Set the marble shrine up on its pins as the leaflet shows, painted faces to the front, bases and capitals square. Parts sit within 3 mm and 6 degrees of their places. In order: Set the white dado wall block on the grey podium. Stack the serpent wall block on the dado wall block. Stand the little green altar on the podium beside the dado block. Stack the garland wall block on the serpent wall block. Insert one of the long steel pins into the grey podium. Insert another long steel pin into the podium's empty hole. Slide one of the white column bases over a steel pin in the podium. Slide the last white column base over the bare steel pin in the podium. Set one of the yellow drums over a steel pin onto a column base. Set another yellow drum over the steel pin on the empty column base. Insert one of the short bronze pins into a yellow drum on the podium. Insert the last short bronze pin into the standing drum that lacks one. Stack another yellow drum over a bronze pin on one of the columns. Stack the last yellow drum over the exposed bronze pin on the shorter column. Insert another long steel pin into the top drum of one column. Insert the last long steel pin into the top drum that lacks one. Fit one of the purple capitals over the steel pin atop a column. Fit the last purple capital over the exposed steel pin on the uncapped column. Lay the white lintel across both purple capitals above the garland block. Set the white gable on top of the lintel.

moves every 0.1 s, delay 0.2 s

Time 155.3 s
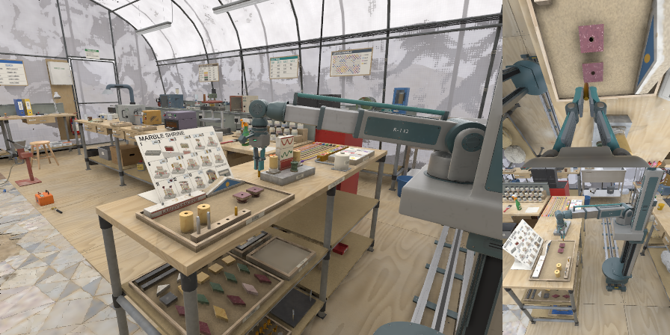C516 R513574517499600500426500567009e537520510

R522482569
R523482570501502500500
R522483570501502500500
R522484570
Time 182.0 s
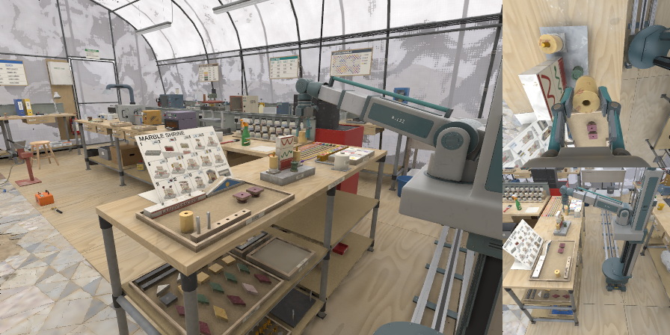C516 R569552586500600500571500430042e584502565

R487500560
R484512547
R487521533
R493524518
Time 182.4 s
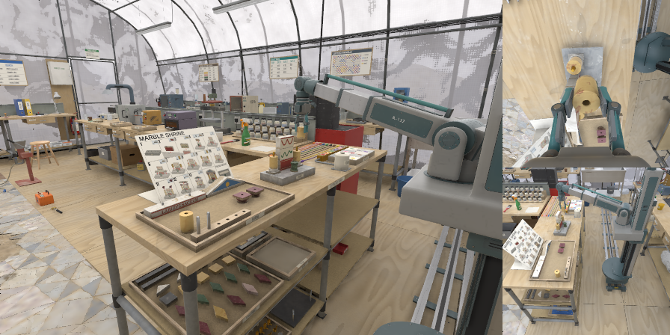C516 R568550606500600500570500429042e583499584

R497522508500500500500
R499517502
R499513500
hold
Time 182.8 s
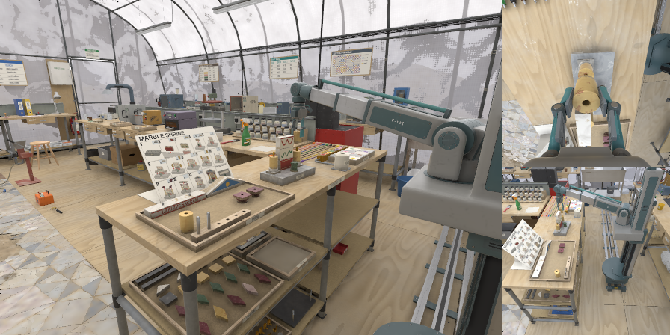C516 R566557612500600500570500429042e580505592

hold
R500501500
hold
hold
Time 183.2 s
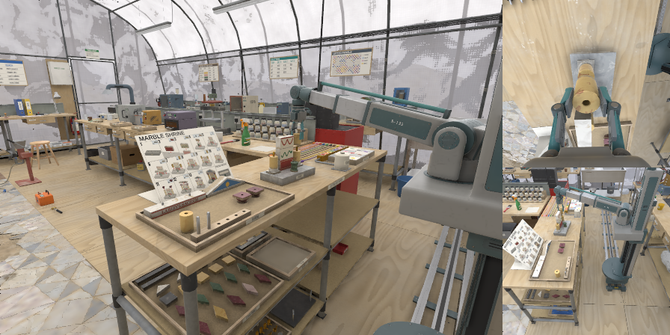C516 R565560612500600500570500429042e580508592

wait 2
R500502500
R500504500
R500506500
R500507500
R500507500
